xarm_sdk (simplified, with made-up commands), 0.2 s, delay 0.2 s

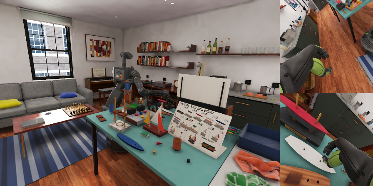R 114 -758 844, 1 2 -100, 100 -9 1, 7, tips 16 38 121, 23 60 123, 6 59 123, -10 42 58, -22 41 53. L 586 299 1029, 1 -1 -100, -11 99 -1, 37, tips 15 -21 124, 24 -72 126, 7 -73 125, -10 -40 66, -21 -39 60. Base. Camera -1296 -1570 1404, 71 66 -24, 68 -73 3
right.set_servo_cartesian([113.6, -758.4, 843.8, 179.2, -1.1, 84.8])
right.set_gripper_position(62)
right.move_thumb(16.3, 37.5, 121.1)
right.move_index(22.9, 60.0, 123.4)
right.move_middle(5.9, 59.1, 122.5)
right.move_ring(-10.1, 41.8, 57.9)
right.move_little(-21.5, 40.8, 52.5)
left.set_servo_cartesian([586.2, 299.2, 1029.0, -179.5, 0.7, -173.9])
left.set_gripper_position(325)
left.move_thumb(15.2, -20.8, 124.1)
left.move_index(23.6, -72.4, 125.5)
left.move_middle(6.5, -72.7, 125.3)
left.move_ring(-9.8, -40.0, 66.4)
left.move_little(-20.7, -39.0, 59.7)
base.move(0.0, 0.0, 0.0)

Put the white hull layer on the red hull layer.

right.set_servo_cartesian([113.9, -758.4, 843.6, 179.0, -0.9, 85.1])
right.set_gripper_position(71)
right.move_thumb(15.2, 36.0, 124.3)
right.move_index(23.7, 58.7, 125.2)
right.move_middle(5.9, 56.2, 125.2)
right.move_ring(-10.3, 40.1, 66.1)
right.move_little(-21.5, 39.5, 59.2)
left.set_servo_cartesian([586.0, 298.8, 1028.8, -179.5, 0.7, -173.9])
left.set_gripper_position(324)
left.move_thumb(15.1, -20.9, 124.1)
left.move_index(23.5, -72.1, 125.8)
left.move_middle(6.6, -72.6, 125.2)
left.move_ring(-10.0, -40.8, 66.0)
left.move_little(-21.3, -39.1, 59.1)
